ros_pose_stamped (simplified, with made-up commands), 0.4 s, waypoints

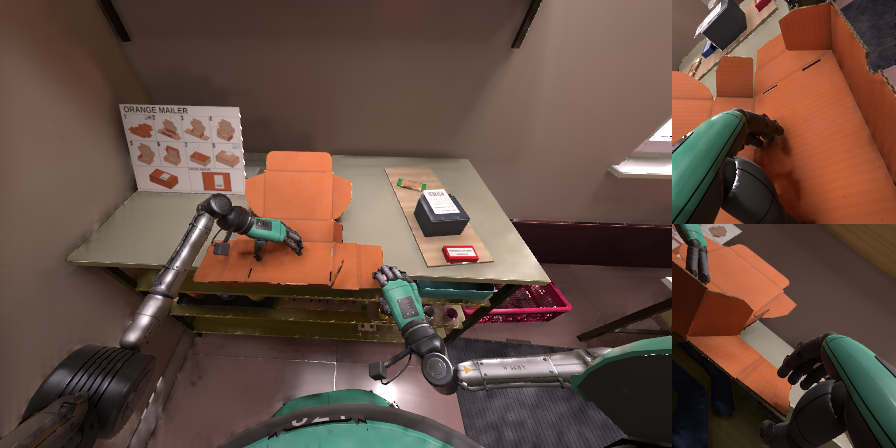R 360 -157 21, 65 8 -75, 74 10 66, 48, tips 15 14 125, 21 78 125, 4 78 125, -13 79 122, -28 81 109. L 500 104 15, 2 -2 -100, -8 100 -2, 96, tips 15 10 122, 21 -105 124, 4 -107 125, -13 -107 122, -28 -104 102. Base. Head -7 44. Camera 103 -10 550, 68 -9 -73, -12 -99 1
right_pose: {position: {x: 0.3600, y: -0.1573, z: 0.0214}, orientation: {x: 0.617, y: 0.703, z: 0.263, w: 0.235}}
right_gripper: {position: 0.0483}
right_thumb: {thumb_x: 0.0149, thumb_y: 0.0145, thumb_z: 0.1246}
right_index: {index_x: 0.0207, index_y: 0.0775, index_z: 0.1251}
right_middle: {middle_x: 0.0041, middle_y: 0.0781, middle_z: 0.1252}
right_ring: {ring_x: -0.0126, ring_y: 0.0788, ring_z: 0.1218}
right_little: {little_x: -0.0277, little_y: 0.0810, little_z: 0.1094}
left_pose: {position: {x: 0.5003, y: 0.1044, z: 0.0152}, orientation: {x: -0.042, y: 0.999, z: -0.012, w: 0.007}}
left_gripper: {position: 0.0960}
left_thumb: {thumb_x: 0.0153, thumb_y: 0.0097, thumb_z: 0.1222}
left_index: {index_x: 0.0212, index_y: -0.1053, index_z: 0.1240}
left_middle: {middle_x: 0.0040, middle_y: -0.1067, middle_z: 0.1251}
left_ring: {ring_x: -0.0126, ring_y: -0.1069, ring_z: 0.1216}
left_little: {little_x: -0.0284, little_y: -0.1044, little_z: 0.1022}
base: {forward: 0.0000, left: 0.0000, turn_left: 0.000}
head: {pan: -0.121, tilt: 0.759}

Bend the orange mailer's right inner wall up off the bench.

right_pose: {position: {x: 0.3603, y: -0.1629, z: 0.0037}, orientation: {x: 0.599, y: 0.706, z: 0.285, w: 0.249}}
right_gripper: {position: 0.0482}
right_thumb: {thumb_x: 0.0149, thumb_y: 0.0153, thumb_z: 0.1246}
right_index: {index_x: 0.0212, index_y: 0.0783, index_z: 0.1251}
right_middle: {middle_x: 0.0036, middle_y: 0.0786, middle_z: 0.1252}
right_ring: {ring_x: -0.0126, ring_y: 0.0786, ring_z: 0.1218}
right_little: {little_x: -0.0276, little_y: 0.0813, little_z: 0.1094}
left_pose: {position: {x: 0.4996, y: 0.1052, z: 0.0011}, orientation: {x: -0.043, y: 0.999, z: 0.009, w: -0.001}}
left_thumb: {thumb_x: 0.0146, thumb_y: 0.0077, thumb_z: 0.1229}
left_index: {index_x: 0.0218, index_y: -0.1045, index_z: 0.1243}
left_middle: {middle_x: 0.0021, middle_y: -0.1042, middle_z: 0.1270}
left_little: {little_x: -0.0281, little_y: -0.1044, little_z: 0.1022}
base: {forward: 0.0000, left: -0.0001, turn_left: -0.001}
